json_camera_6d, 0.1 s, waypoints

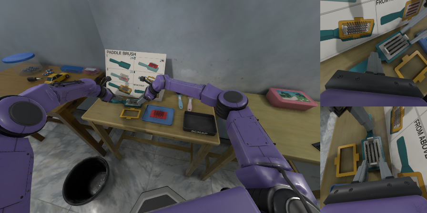R -130 -41 705, -69 45 57, 11 -71 69, 34. L -268 -52 718, 49 21 84, 65 55 -52, 0. Base. Head -12 46. Camera 510, 0 -70 -72
{"right": {"position": [-0.130, -0.041, 0.705], "rotation": [-0.715, -0.540, -0.443, 0.109, -0.713, 0.693], "gripper": 0.034}, "left": {"position": [-0.268, -0.052, 0.718], "rotation": [0.574, -0.808, -0.130, 0.654, 0.549, -0.521], "gripper": 0.000}, "base": [0.000, 0.000, 0.000], "head": [-0.210, 0.802]}

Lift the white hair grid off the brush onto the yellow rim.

{"right": {"position": [-0.131, -0.040, 0.710], "rotation": [-0.722, -0.533, -0.442, 0.104, -0.714, 0.692], "gripper": 0.000}, "left": {"position": [-0.268, -0.040, 0.731], "rotation": [0.575, -0.811, -0.103, 0.664, 0.537, -0.521], "gripper": 0.000}, "base": [0.000, 0.000, -0.001], "head": [-0.206, 0.801]}
